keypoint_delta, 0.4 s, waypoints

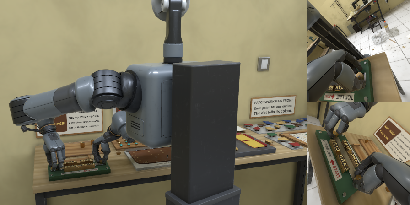R -226 536 1334, -3 100 1, -80 -3 60, 15, tips 17 31 123, 25 60 124, 6 65 123, -13 41 58. L -415 536 1272, 1 100 -1, -68 1 73, 27, tips 17 -25 124, 25 -69 125, 6 -69 125, -13 -40 67. Base. Camera 578, 0 21 98, 100 0 0

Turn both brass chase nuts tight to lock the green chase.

R498499503480499505528501503t503527488i499485495m500487494r500500500 L501500501496500502502499496t500500500i501499500m500500500r500500500 B500500500
